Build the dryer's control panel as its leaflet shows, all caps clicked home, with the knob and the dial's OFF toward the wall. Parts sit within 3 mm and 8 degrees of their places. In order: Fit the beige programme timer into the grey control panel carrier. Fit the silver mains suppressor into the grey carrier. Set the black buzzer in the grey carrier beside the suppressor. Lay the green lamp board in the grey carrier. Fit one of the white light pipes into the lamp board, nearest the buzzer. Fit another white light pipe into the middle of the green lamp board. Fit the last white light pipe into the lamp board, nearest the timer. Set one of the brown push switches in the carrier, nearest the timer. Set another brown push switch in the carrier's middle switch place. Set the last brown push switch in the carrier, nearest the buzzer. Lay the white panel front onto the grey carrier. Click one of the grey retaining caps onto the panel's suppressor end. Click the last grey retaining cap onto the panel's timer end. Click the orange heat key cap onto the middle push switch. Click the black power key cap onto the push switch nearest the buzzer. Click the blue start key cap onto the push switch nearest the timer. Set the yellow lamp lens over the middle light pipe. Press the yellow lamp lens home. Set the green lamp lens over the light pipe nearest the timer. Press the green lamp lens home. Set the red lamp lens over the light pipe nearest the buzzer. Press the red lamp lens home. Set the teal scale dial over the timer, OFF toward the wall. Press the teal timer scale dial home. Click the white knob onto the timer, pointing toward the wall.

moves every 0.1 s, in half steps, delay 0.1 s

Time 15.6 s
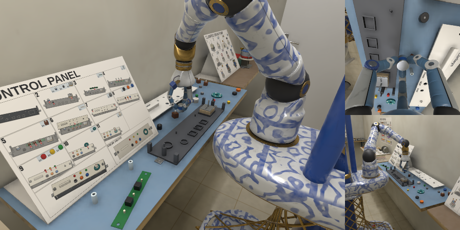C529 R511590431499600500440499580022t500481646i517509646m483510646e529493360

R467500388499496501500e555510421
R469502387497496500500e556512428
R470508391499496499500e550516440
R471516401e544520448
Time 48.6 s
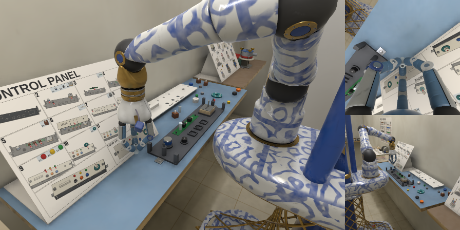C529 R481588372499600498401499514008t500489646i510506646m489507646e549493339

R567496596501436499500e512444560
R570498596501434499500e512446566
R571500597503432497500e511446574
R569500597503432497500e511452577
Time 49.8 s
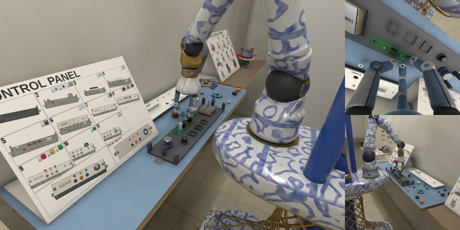C529 R517594425499600498448498414008t500489646i510506646m489507646e549473380

hold
hold
hold
Ri491495495m511493494
R500502500
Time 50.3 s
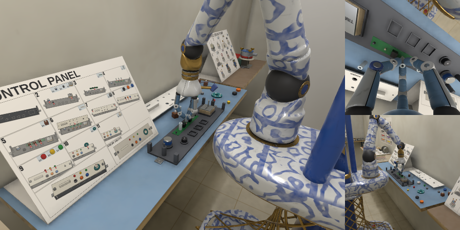C529 R518595425500600499449499414008t500489646i510506646m489506646e548473380

R500506500
R500508500
R500508500
R500506500
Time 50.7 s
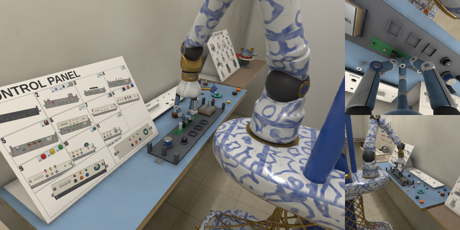C529 R517597425500600499449499414008t500489646i510506646m489506646e547474380

R500506500
R500506500
R500506500
R500504500
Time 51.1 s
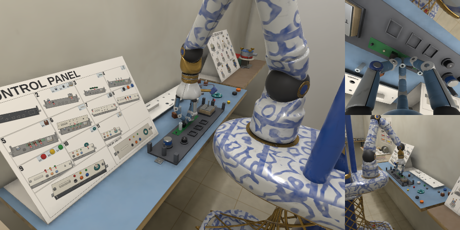C529 R517598425500600499449499414008t500489646i510506646m489506646e546474380

R500502500
hold
hold
Rt500503499i495497498m506497497
Rt500501500i499500500m501500500
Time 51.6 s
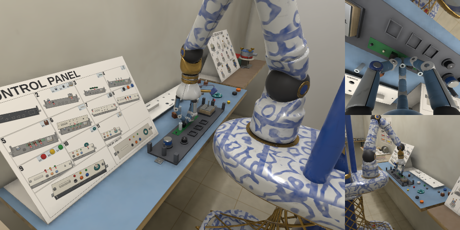C529 R517599425500600499449499414008t500489646i510506646m489506646e546475381

Rt500499500i501501500m499500500
Rt500499500i501501500m499501500
Rt500498499i502501499m498501499
Rt500497500i502501500m498501500
Rt500494500i504502500m496502500
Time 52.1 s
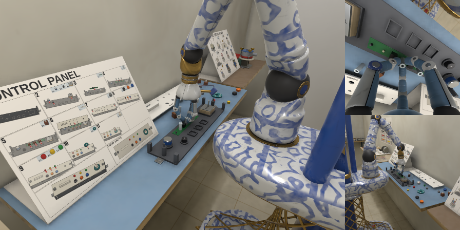C529 R517599425500600499449499414013t500486646i512507646m487508646e545475381

Rt500493500
Rt500493501
Rt500493502i502501500
R501486504500498500500t500491502i503502500m498501500
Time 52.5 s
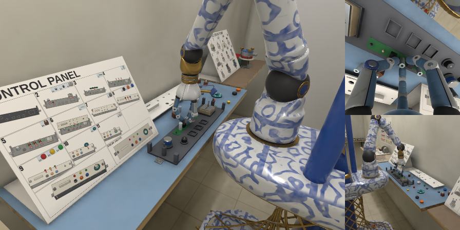C529 R517599425500600499449499414020t500483645i516509646m484509646e546475381

R500462508t500490503
R493456534500494500500t500497501
R486468573500488500500t500503500e481506526
R481484603500482500500e449522542
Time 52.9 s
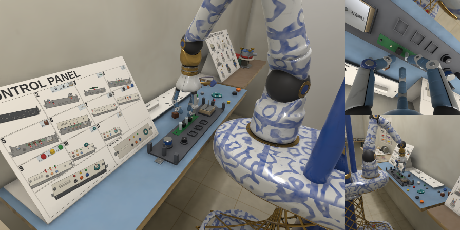C529 R516591431499600499452499412028t500475647i518511646m482510646e550472382

R479498610500480500500
R484512594500484500500
R489524565501490501500
R493524534
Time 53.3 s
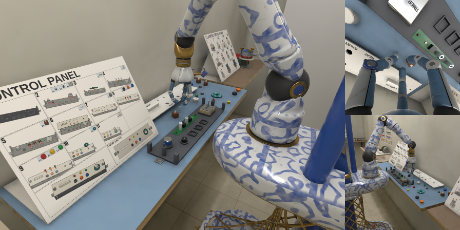C529 R512592452500600498463498407026t500479647i518511646m482510646e537478393

R498512513503498500500
hold
hold
hold
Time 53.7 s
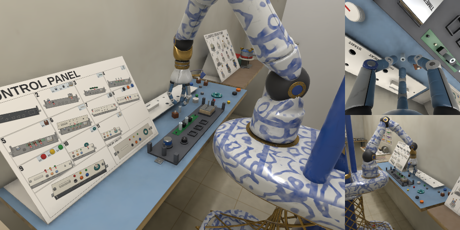C529 R511595455499600499465499406026t500479647i518511646m482510646e534481397

R500512500500510500500t500501500i499499500m501500500
R501526499500518500500t500505498i495497498m505497498
R501528499500514500500t500501500i499499500m501500500
R501522499t500503499i496497498m504498498e484512504
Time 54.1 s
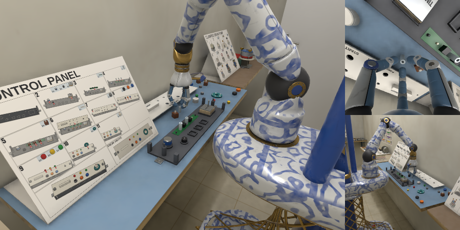C529 R511598455499600499457499410021t500481646i516509646m485509645e532482397

R501514499t500499501i501500501m499501501
R500504500t500502499i498499499m502499499
Rt500505498i494497498m506497498
Rt500501501i499500501m500500501
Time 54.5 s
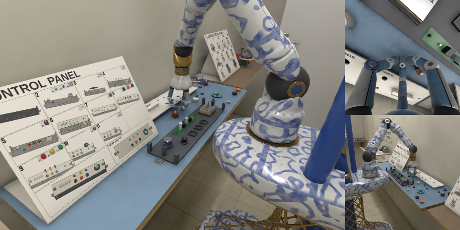C529 R511601455499600499456499410018t500482646i515508645m486509645e530484398

Rt500502502i499500502m500499502
Rt500502502i499499502m500499502
Rt500505500i497498501m503498501
Rt500505500i495497500m504498500
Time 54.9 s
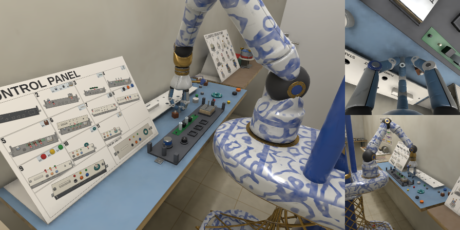C529 R511601455499600499456499410013t500486647i512507647m487507647e530484398

Rt500502499i498499499m502499499
Rt500504497i494497496m506497496
Rt500508495i490494493m509495494
Ri489494493m510494494
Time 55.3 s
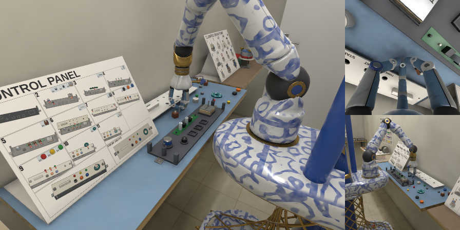C529 R511601455499600499456499410008t500488646i510506646m489506646e530484398

Ri490494494
hold
hold
R501480499
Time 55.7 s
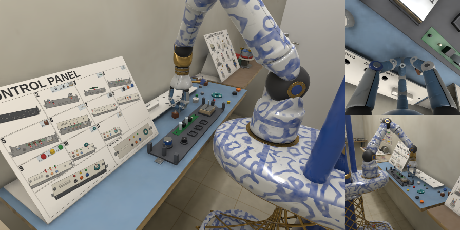C529 R511601455499600499456499410008t500488646i510506646m489506646e530484398

R504460493500502500500
R520456468500504500500
R536464442500508500500
R545482428500510500500e561464454
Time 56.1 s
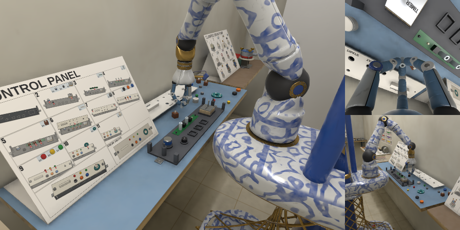C529 R514593450499600500454499411008t500488646i510506646m489506646e536479394

R544502429499508499500e549474462
R532516446499506499500e529486478
R518522470499504499500
R509516486
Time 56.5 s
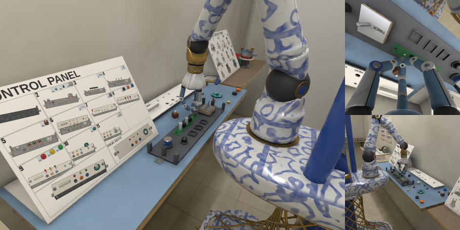C529 R523594437499600500449499414008t500488646i510506646m489506646e547473386

hold
hold
hold
hold
R500504500
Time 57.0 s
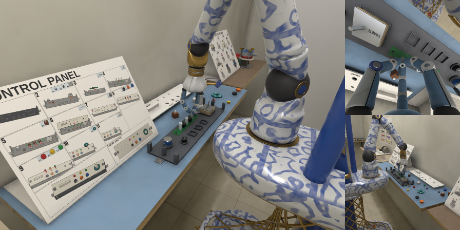C529 R524595436499600499449499414008t500488646i510506646m489506646e547473386

R501508501
R501508501
R500506500t500508496i491493494m510496495
R500506500
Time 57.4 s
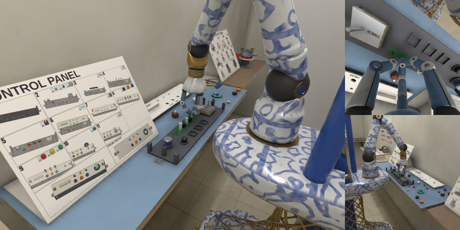C529 R524597436499600499449499414008t500488646i510506646m489506646e546474387

R500506500
R500506500
R501506501
R500504500
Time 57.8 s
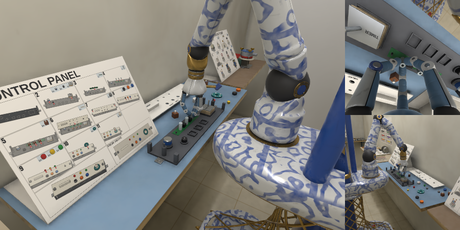C529 R524598436499600499449499414008t500488646i510506646m490506646e545474388

hold
R500500500
hold
hold
hold
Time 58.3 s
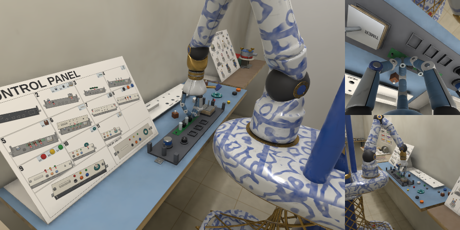C529 R524599436499600499449499414008t500488646i511506646m490506646e544474388

Rt500506497i493495496m506496496
Rt500502499i497498499m502499499
Rt500499500i501500500m499500500
Rt500499500i501501500m499501500
Rt500498500i502501500m499501500
Rt500498500m498501500
Rt500496500i503502500m497502500
hold
Rt500497500i503502500m497501500
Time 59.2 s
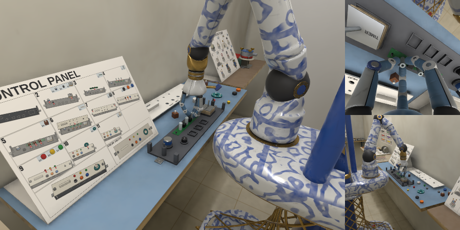C529 R524599436499600499449499414015t500484646i513507646m487508646e544474388

hold
R500496500
R500476500m499501500
R500456506m499501500
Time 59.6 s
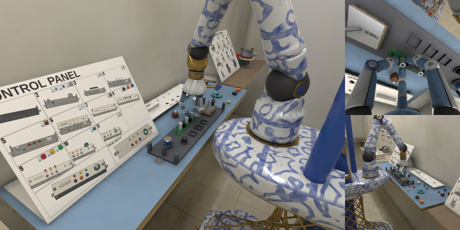C529 R524598436499600499449499414021t500482646i516509646m484509646e545474388

R502442526m500501501e531486493
R502438550
R500452565
R502472569
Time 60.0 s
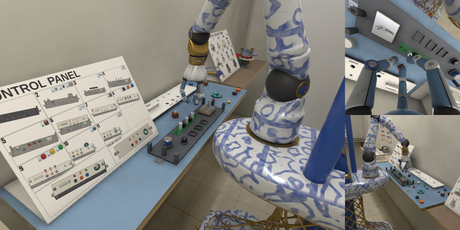C529 R524584446499600499449498414022t500482646i516509646m484510647e551471389

R500488544
R501496516
hold
hold
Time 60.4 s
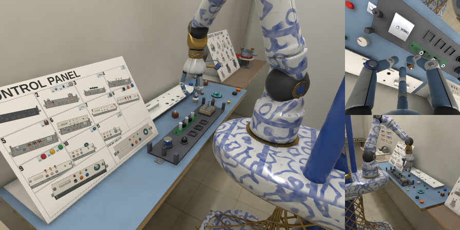C529 R524583451499600499449499414022t500482646i516509646m484510647e549472391

B500499500
B499493500
B497482500
B496471500
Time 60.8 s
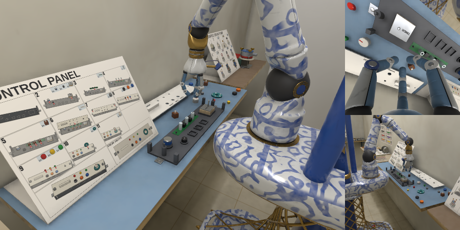C529 R525583453499600499449499414022t500482646i516509646m484510647e549472392

B495463500
B494458500
B494459500
B495463500
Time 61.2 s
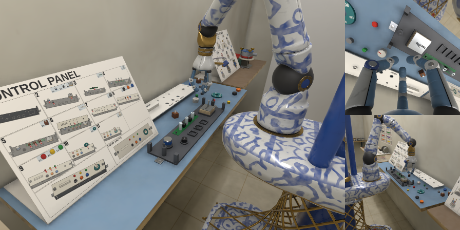C529 R536583466499600499449499414022t500482646i516509646m484510647e559472404

B496469500
B497480499
hold
hold
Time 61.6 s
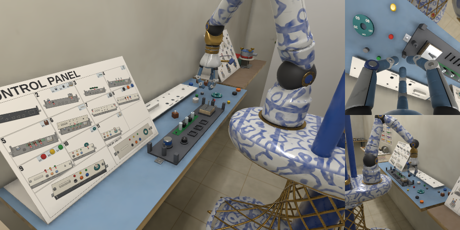C529 R543583476499600499449499414022t500482646i516509646m484510647e567472415

hold
hold
hold
hold
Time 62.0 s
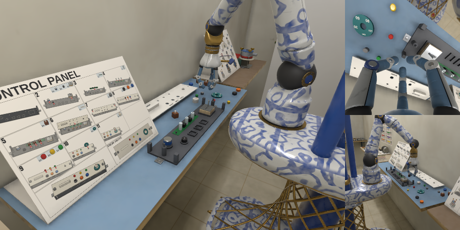C529 R543583475499600499449499414022t500482646i516509646m484510647e568472415

hold
R501480521500506500500
R501464548500512500500
R501470581500520500500
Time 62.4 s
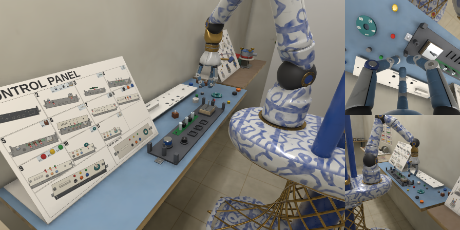C529 R543579480499600499445499416022t500482646i516509646m484510647e567472417

R502484605500528500500e437538556
R502494616500534500500e431550570
R500500617500538500500e442554579
R502500619501542501500e453558588
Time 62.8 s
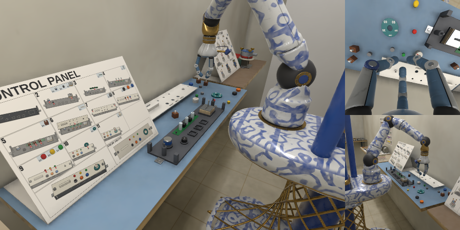C529 R542577501499600499429499430022t500482646i516509646m484510647e556479427

R502500619503544500500e466560589
R500500617503544500500e478564591
R502502619501542501500e490568597
R500508617503540503500e502570599
